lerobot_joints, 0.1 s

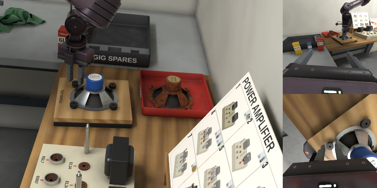R joints 52 29 -85 81 -69 -30 -63, 430 -114 63, 0 0 -100, 29 -96 1, 30. L joints 12 68 -62 66 8 73 -139, 408 350 162, 38 -91 -15, -93 -37 -8, 110. Torso joints 904. Base. Camera -425 -1094 840, 66 53 -53, 67 -73 10
{"right_j1.pos": 51.5, "right_j2.pos": 28.8, "right_j3.pos": -84.5, "right_j4.pos": 80.5, "right_j5.pos": -68.8, "right_j6.pos": -30.5, "right_j7.pos": -62.7, "right_grip.pos": 27, "left_j1.pos": 11.7, "left_j2.pos": 67.6, "left_j3.pos": -62.4, "left_j4.pos": 66.5, "left_j5.pos": 8.3, "left_j6.pos": 72.7, "left_j7.pos": -139.4, "left_grip.pos": 100, "t1.pos": 903.5, "forward.pos": 0.0, "left.pos": 0.0, "turn_left.pos": 0.0}

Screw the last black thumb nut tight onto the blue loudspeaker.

{"right_j1.pos": 55.6, "right_j2.pos": 28.7, "right_j3.pos": -90.6, "right_j4.pos": 81.2, "right_j5.pos": -66.5, "right_j6.pos": -26.9, "right_j7.pos": -88.5, "right_grip.pos": 27, "left_j1.pos": 11.7, "left_j2.pos": 67.6, "left_j3.pos": -62.4, "left_j4.pos": 66.5, "left_j5.pos": 8.3, "left_j6.pos": 72.7, "left_j7.pos": -139.4, "left_grip.pos": 100, "t1.pos": 903.5, "forward.pos": 0.0, "left.pos": 0.0, "turn_left.pos": 0.0}
